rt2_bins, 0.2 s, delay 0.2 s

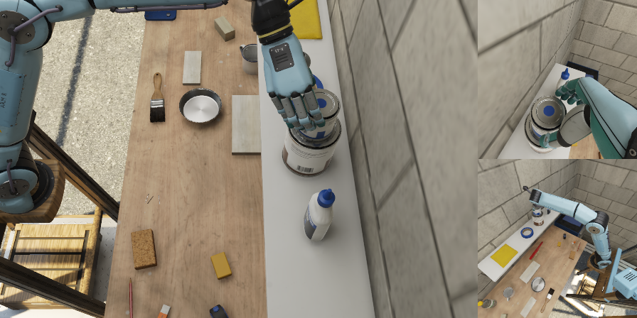R 853 -49 630, 45 1 -89, 3 -100 0, 78, tips 16 1 125, 21 94 125, 4 94 126, -12 91 122, -28 91 109. Camera 710 -530 1263, 1 49 -87, 100 -1 1

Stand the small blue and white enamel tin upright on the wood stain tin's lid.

0 97 128 139 130 124 128 1 128 125 127 128 133 126 128 131 127 128 133 128 127 133 125
